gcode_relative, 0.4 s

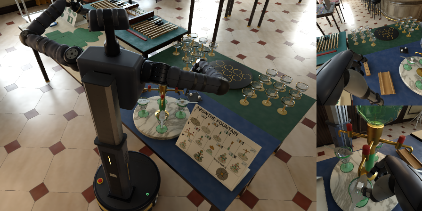R 317 -320 208, -49 -10 -86, -20 98 0, 14, tips 15 26 124, 15 68 125, 6 43 74, -9 41 66, -22 39 59. L 430 281 523, -24 -44 -87, -88 48 0, 70, tips 16 11 123, 15 -103 125, 6 -44 74, -10 -40 66, -22 -39 60. Base. Camera -812 -451 1193, 69 18 -70, 27 -96 2

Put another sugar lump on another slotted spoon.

T1 G91 G1 X10.8 Y3.2 Z29.1 A0.0 B0.0 C-4.0 S13.6
T2 G91 G1 X0.0 Y0.0 Z0.0 A0.0 B0.0 C0.0 S69.9
